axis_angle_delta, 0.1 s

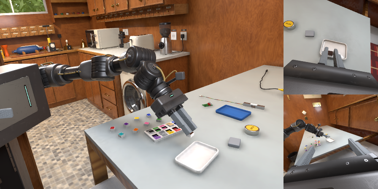R 486 -295 215, 85 52 -7, 52 -85 9, 110. L 827 3 73, 67 -32 -67, -43 -90 0, 18. Camera 884 -526 379, -33 88 -34, 94 32 -8

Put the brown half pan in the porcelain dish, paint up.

right position: 0.0 0.0 0.0; rotation: -0.35 -0.26 0.90 0.1
left position: 0.9 -2.4 -1.2; rotation: 0.02 -0.06 1.00 3.9; gripper: 0.0
